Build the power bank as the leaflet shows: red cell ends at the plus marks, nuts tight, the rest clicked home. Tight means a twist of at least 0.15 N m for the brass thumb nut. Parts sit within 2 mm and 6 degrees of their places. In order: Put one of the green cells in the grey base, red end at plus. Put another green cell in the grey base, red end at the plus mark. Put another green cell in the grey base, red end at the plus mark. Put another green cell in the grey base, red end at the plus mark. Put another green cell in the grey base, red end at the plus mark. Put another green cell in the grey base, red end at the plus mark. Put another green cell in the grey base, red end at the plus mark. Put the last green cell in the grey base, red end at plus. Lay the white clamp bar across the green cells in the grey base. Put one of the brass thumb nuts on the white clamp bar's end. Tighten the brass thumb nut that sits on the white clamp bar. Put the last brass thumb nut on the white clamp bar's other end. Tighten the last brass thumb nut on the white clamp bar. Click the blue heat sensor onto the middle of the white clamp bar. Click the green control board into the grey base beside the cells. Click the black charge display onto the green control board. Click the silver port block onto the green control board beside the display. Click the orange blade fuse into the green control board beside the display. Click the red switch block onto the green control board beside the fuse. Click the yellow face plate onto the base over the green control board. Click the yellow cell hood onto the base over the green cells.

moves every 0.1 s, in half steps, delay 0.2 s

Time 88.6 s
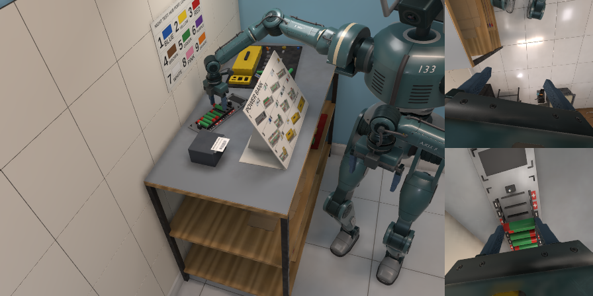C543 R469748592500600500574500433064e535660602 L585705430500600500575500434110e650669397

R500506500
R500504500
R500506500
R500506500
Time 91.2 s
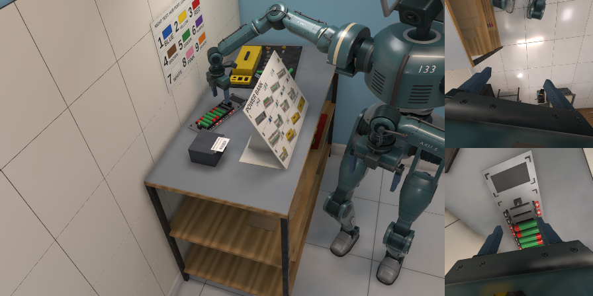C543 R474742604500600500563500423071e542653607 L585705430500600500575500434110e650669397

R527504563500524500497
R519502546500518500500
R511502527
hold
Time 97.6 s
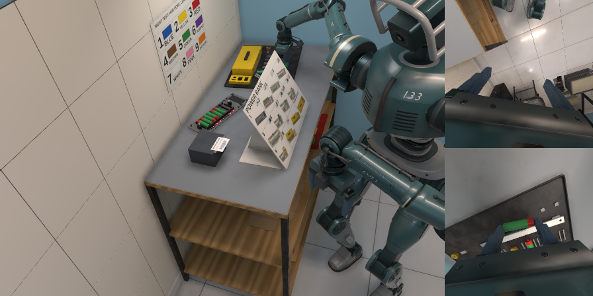C543 R545741654500600501467500406064e587650603 L551705415500600500556500417110e606669366

R384474440500436500500e443492496
R387476434500448500500
R392478428500464500500
R395482421499480502500
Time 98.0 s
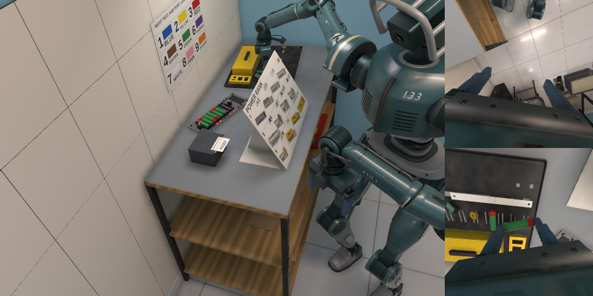C543 R520735641500600501514500401064e576648602 L551705415500600500556500417110e606669367

R400486414499494502500
R403496409500494500500
R406506406500480500500
R406518406498460499500
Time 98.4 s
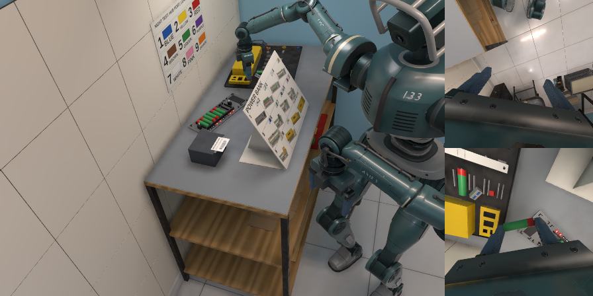C543 R499732623500600501524501403064e564649599 L551705415500600500556500417110e606669367

R409528409498442499500
R416536417500434500500
R429540429501438503500
R447544446499454502500
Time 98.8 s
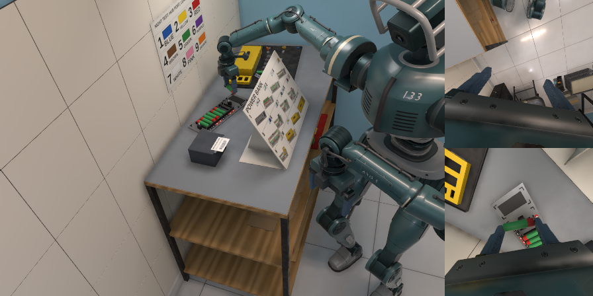C543 R480738604501600500558499419064e550659595 L551705415500600500556500417110e606669366

R474548475499478502500
R493538495
R500518500
hold
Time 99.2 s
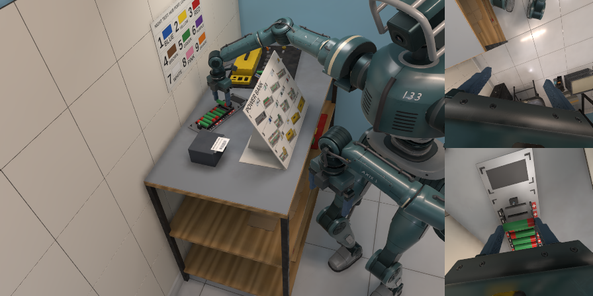C543 R473747596500600500574500433064e543665591 L551705415500600500556500417110e606669366

hold
hold
R500504500
R498510499500498500500
R498510499
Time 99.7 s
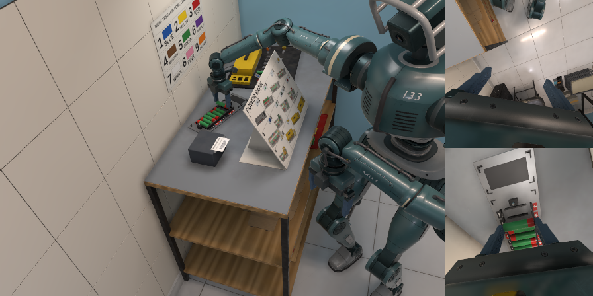C543 R473748596500600500574500433064e543665591 L551705415500600500556500417110e606669366

R500508500
hold
R500504500
R500504500
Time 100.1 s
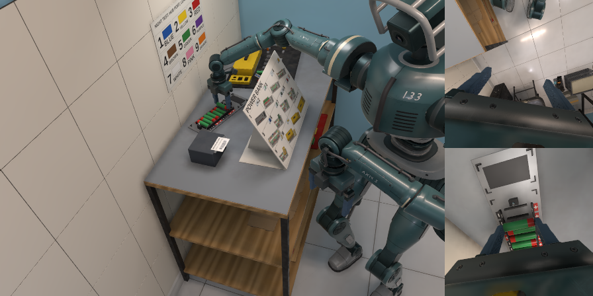C543 R472750596500600500575500434064e542666590 L551705415500600500556500417110e606669366

R500506500
hold
hold
hold
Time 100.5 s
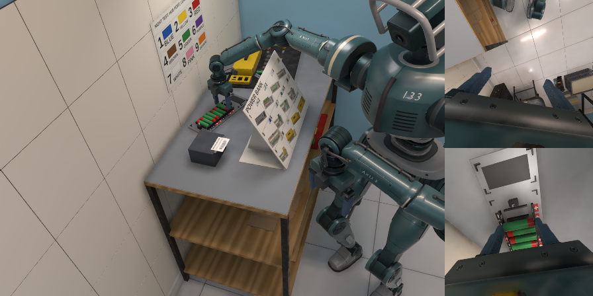C543 R472751596500600500575500433064e542666590 L551705415500600500556500417110e606669366

R500506500
R500510500
R500512500
R500508500
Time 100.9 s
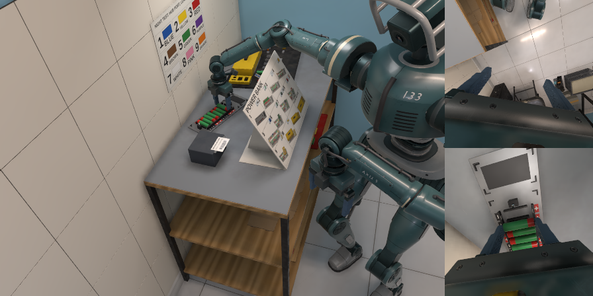C543 R472752596500600500575500433064e541667590 L551705415500600500556500417110e606669366

hold
R500502500500500500514
R500500500500500500507
hold
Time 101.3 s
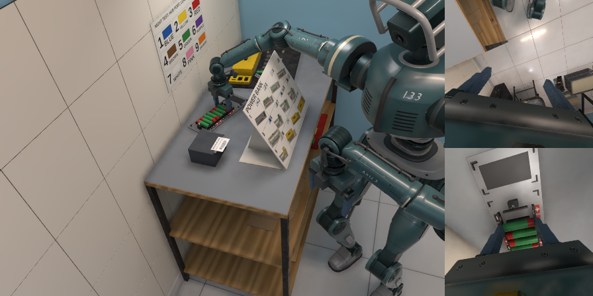C543 R472753596500600500575500433067e541667590 L551705415500600500556500417110e606669366

hold
R500496500
R500476500
R502452501500502500500
R514432508500514500500
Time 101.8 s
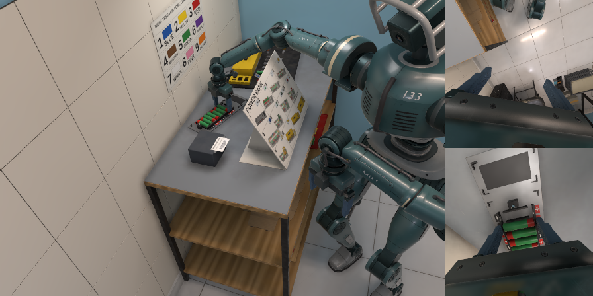C543 R472752596500600500575500433071e541666590 L551705415500600500556500417110e606669366

R528428515500528500500
R535442520500534500500
R535462520500536500500
R521482512500522500500
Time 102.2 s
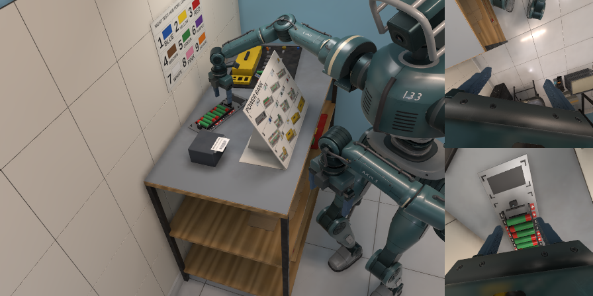C543 R476738598499600500565501424071e549659595 L551705415500600500556500417110e606669366

hold
hold
hold
hold
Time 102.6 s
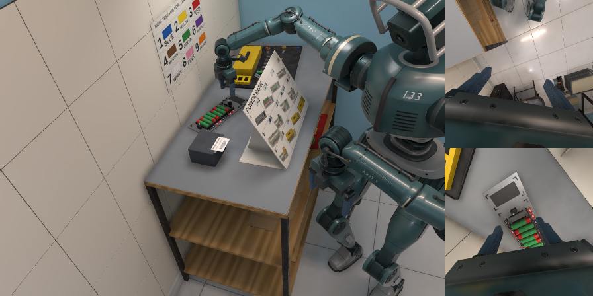C543 R480735601499600500554501416071e552656596 L551705415500600500556500417110e606669366

B499499500
B492494500
R501500503 B481487500
B472481499
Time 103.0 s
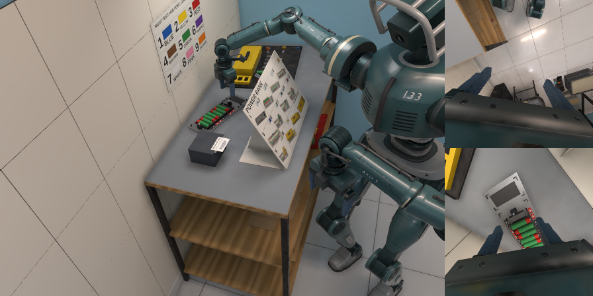C543 R480735601500600501555501416071e552657597 L552706415500600500556500417110e606669368

B471480499
B478484499
hold
hold
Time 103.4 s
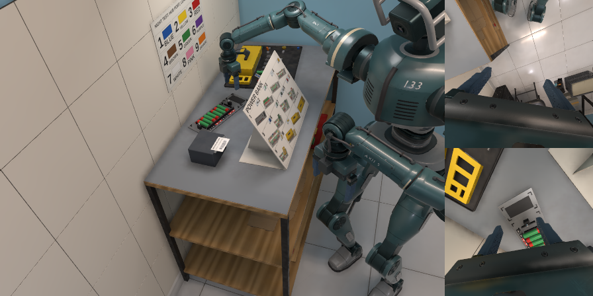C543 R486735616499600500554500416071e558656610 L557705429500600500555500417110e611669380

hold
hold
hold
hold
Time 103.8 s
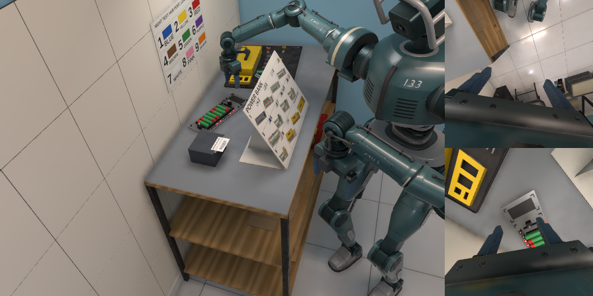C543 R486735615499600500554501416071e558656610 L557705429500600500555500417110e611669381

hold
R519502521500512500460
R540506548500526500460
R562508578500538500460
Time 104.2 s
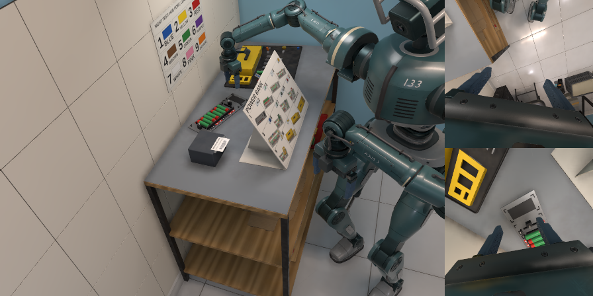C543 R487735616499600500552500414070e558656610 L557705429500600500555500417110e611669381

R576510595500548500466
R587512606500554500500
R589512609500556500500
R589510609500554500500
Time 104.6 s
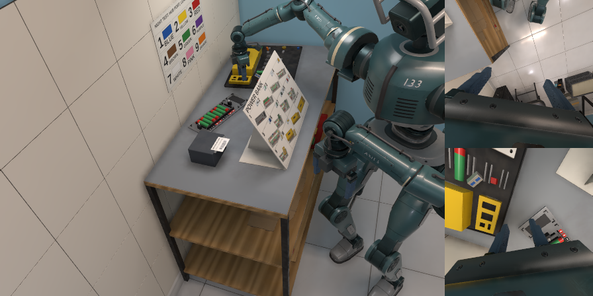C543 R503737636500600500520500402033e567650613 L557705429500600500555500417110e611669381

R588512607500552500500
R580518596500546500500
R567526580500538500500
R540540548500524500500
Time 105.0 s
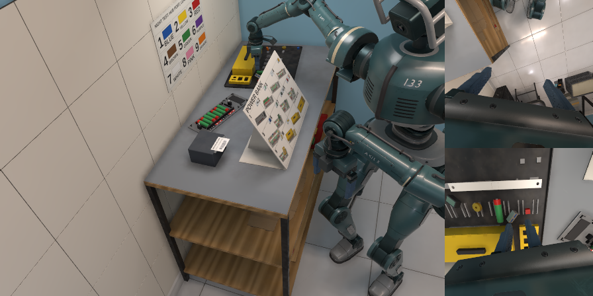C543 R521741658500600500482500402026e573652615 L557705429500600500555500417110e611669381

R515548520
R502534505503502499500
hold
hold
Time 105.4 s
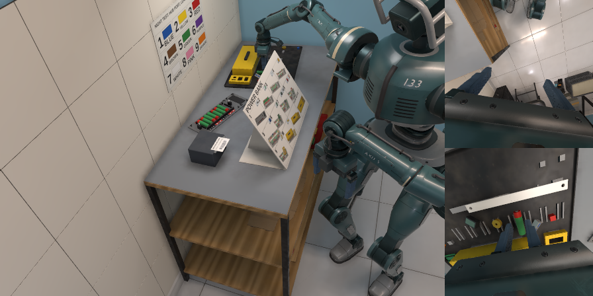C543 R526749665500600500471500404026e571659615 L557705429500600500555500417110e611669381

hold
hold
hold
R499500497
R499502497
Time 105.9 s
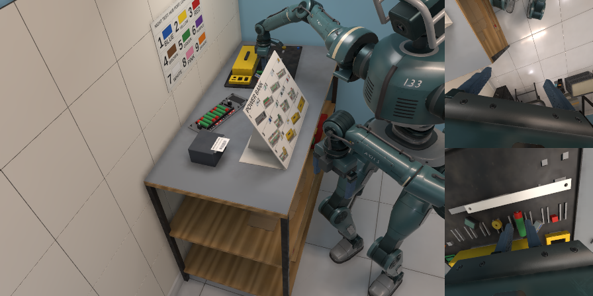C543 R527749665500600500471500404026e571658615 L557705429500600500555500417110e611669381

hold
hold
hold
R500510500498500499500
R501520498
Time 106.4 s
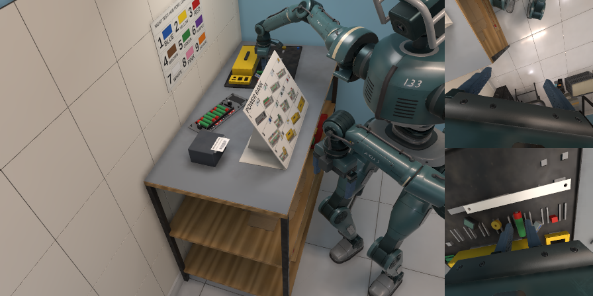C543 R526749664500600500471500404026e571658615 L557705429500600500555500417110e611669381

R501524498
R502520501
R500514500
R500510500
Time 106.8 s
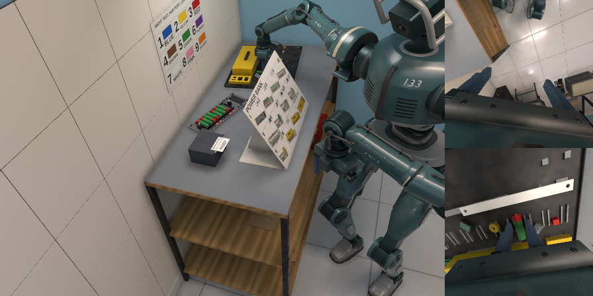C543 R527753664500600500471500404026e569661615 L557705429500600500555500417110e611669381

R500508500
R500508500
hold
hold
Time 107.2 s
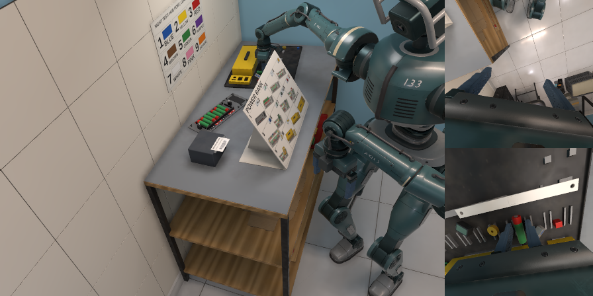C543 R527755664500600500471500404026e569663615 L557705429500600500555500417110e611669381

hold
R502500501500500500484
hold
hold
hold
